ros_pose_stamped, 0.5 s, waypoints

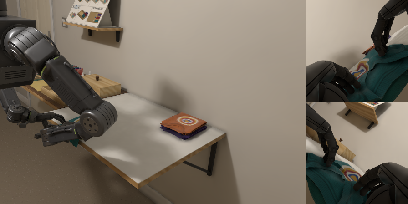R 269 -57 799, 45 35 -82, 70 42 57, 52, tips 13 7 104, 18 71 105, 3 72 105, -11 72 102, -23 74 92. L 266 55 789, 50 -29 -82, -75 32 -57, 52, tips 12 -7 105, 18 -71 105, 3 -71 105, -10 -72 102, -24 -75 92. Base. Camera -248 -1037 1385, 69 63 -35, 69 -72 7
right_pose: {position: {x: 0.2693, y: -0.0572, z: 0.7994}, orientation: {x: 0.462, y: 0.835, z: 0.274, w: 0.120}}
right_gripper: {position: 0.0520}
right_thumb: {thumb_x: 0.0125, thumb_y: 0.0069, thumb_z: 0.1044}
right_index: {index_x: 0.0177, index_y: 0.0713, index_z: 0.1054}
right_middle: {middle_x: 0.0029, middle_y: 0.0717, middle_z: 0.1050}
right_ring: {ring_x: -0.0106, ring_y: 0.0717, ring_z: 0.1021}
right_little: {little_x: -0.0232, little_y: 0.0737, little_z: 0.0918}
left_pose: {position: {x: 0.2664, y: 0.0552, z: 0.7891}, orientation: {x: -0.516, y: 0.802, z: -0.268, w: 0.136}}
left_gripper: {position: 0.0519}
left_thumb: {thumb_x: 0.0125, thumb_y: -0.0069, thumb_z: 0.1047}
left_index: {index_x: 0.0176, index_y: -0.0714, index_z: 0.1052}
left_middle: {middle_x: 0.0030, middle_y: -0.0714, middle_z: 0.1053}
left_ring: {ring_x: -0.0102, ring_y: -0.0717, ring_z: 0.1020}
left_little: {little_x: -0.0239, little_y: -0.0755, little_z: 0.0916}
base: {forward: 0.0000, left: 0.0000, turn_left: 0.000}

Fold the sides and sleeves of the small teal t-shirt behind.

right_pose: {position: {x: 0.2713, y: -0.0568, z: 0.7997}, orientation: {x: 0.463, y: 0.835, z: 0.273, w: 0.117}}
right_gripper: {position: 0.0406}
right_thumb: {thumb_x: 0.0126, thumb_y: 0.0133, thumb_z: 0.1044}
right_index: {index_x: 0.0176, index_y: 0.0653, index_z: 0.1054}
right_middle: {middle_x: 0.0030, middle_y: 0.0654, middle_z: 0.1050}
right_ring: {ring_x: -0.0106, ring_y: 0.0651, ring_z: 0.1021}
right_little: {little_x: -0.0232, little_y: 0.0675, little_z: 0.0919}
left_pose: {position: {x: 0.2706, y: 0.0547, z: 0.7897}, orientation: {x: -0.516, y: 0.803, z: -0.265, w: 0.134}}
left_gripper: {position: 0.0413}
left_thumb: {thumb_x: 0.0125, thumb_y: -0.0110, thumb_z: 0.1046}
left_index: {index_x: 0.0176, index_y: -0.0648, index_z: 0.1052}
left_middle: {middle_x: 0.0030, middle_y: -0.0649, middle_z: 0.1053}
left_ring: {ring_x: -0.0102, ring_y: -0.0652, ring_z: 0.1020}
left_little: {little_x: -0.0229, little_y: -0.0692, little_z: 0.0918}
base: {forward: 0.0002, left: 0.0000, turn_left: 0.000}
